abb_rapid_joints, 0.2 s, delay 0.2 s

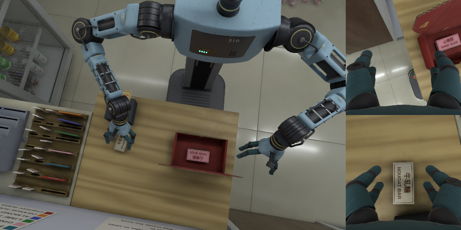R joints -12 68 -12 123 32 -61 143, 454 -356 893, 54 -9 -84, -17 -99 0, 82, tips 19 -49 131, 19 49 131, -19 50 131, -19 -50 131. L joints 44 64 -45 127 62 -79 124, 472 206 1021, 41 -18 -89, -35 -94 3, 112, tips 19 66 131, 19 -66 131, -19 -66 131, -19 66 132. Torso joints 757. Base. Camera 531 -107 1919, -21 -3 -98, -12 99 0
T_ROB_R: MoveAbsJ [-12.1,67.7,-11.8,122.9,32.0,-60.6,143.3], vmax, fine, tool0;
T_ROB_R: g_MoveTo 82.1;
T_ROB_R: Set_thumb [18.7,-48.9,131.2];
T_ROB_R: Set_index [18.6,49.4,131.2];
T_ROB_R: Set_middle [-18.6,50.1,131.3];
T_ROB_R: Set_ring [-18.6,-50.3,131.4];
T_ROB_L: MoveAbsJ [44.3,63.5,-45.4,127.0,62.4,-79.4,124.0], vmax, fine, tool0;
T_ROB_L: g_MoveTo 111.7;
T_ROB_L: Set_thumb [18.7,66.0,131.2];
T_ROB_L: Set_index [18.6,-66.2,131.4];
T_ROB_L: Set_middle [-18.6,-66.3,131.5];
T_ROB_L: Set_ring [-18.6,66.0,131.6];
Set_torso [756.5];
Set_base [0.0,0.0,0.0];

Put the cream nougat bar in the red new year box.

T_ROB_R: MoveAbsJ [-9.5,64.2,-14.9,119.7,29.9,-60.0,141.5], vmax, fine, tool0;
T_ROB_R: g_MoveTo 68.6;
T_ROB_R: Set_thumb [18.7,-42.5,131.2];
T_ROB_R: Set_index [18.6,42.7,131.3];
T_ROB_R: Set_middle [-18.6,44.7,130.4];
T_ROB_R: Set_ring [-18.6,-45.4,131.5];
T_ROB_L: g_MoveTo 111.4;
T_ROB_L: Set_thumb [18.7,66.5,131.5];
T_ROB_L: Set_index [18.6,-65.2,131.7];
T_ROB_L: Set_middle [-18.6,-65.3,131.7];
T_ROB_L: Set_ring [-18.6,65.9,131.6];
Set_base [-0.1,0.1,0.0];
